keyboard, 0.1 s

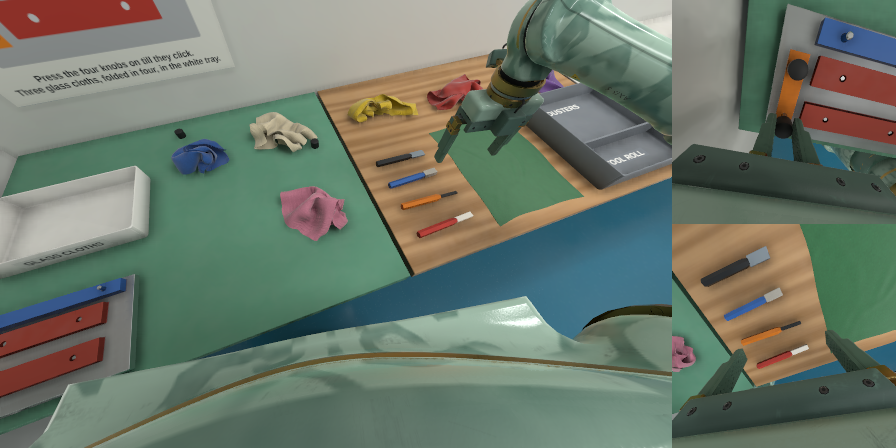R 273 340 350, 0 100 0, 99 0 17, 110. L -634 416 -92, 1 100 1, 94 -1 34, 23. Base. Head -10 62. Camera 1282, 0 88 47, 100 0 0

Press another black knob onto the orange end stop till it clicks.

L> x22
